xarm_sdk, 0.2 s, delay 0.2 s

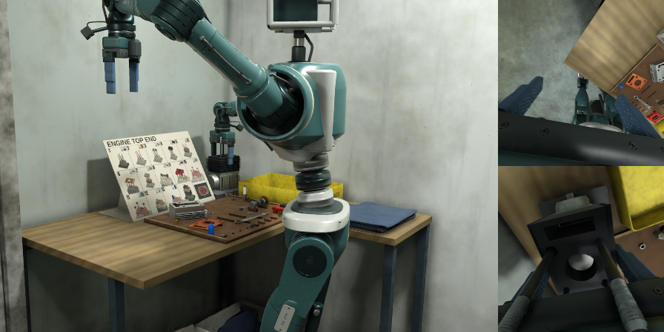R 430 -632 963, 1 0 -100, -84 54 0, 92. L 429 232 1282, 0 0 -100, 0 -100 0, 110. Base. Camera -189 1443 1330, 23 -96 -18, -97 -24 2
right.set_servo_cartesian([429.9, -631.8, 963.2, -179.8, 0.4, -122.5])
right.set_gripper_position(711)
left.set_servo_cartesian([428.7, 231.7, 1282.5, 179.9, 0.0, 0.1])
left.set_gripper_position(850)
base.move(0.0, 0.0, 0.0)

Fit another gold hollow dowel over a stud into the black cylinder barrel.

right.set_servo_cartesian([429.3, -631.0, 966.2, -179.8, 0.4, -122.5])
right.set_gripper_position(827)
left.set_servo_cartesian([429.6, 230.7, 1282.8, 180.0, 0.0, 0.1])
base.move(0.0, -0.1, 0.0)
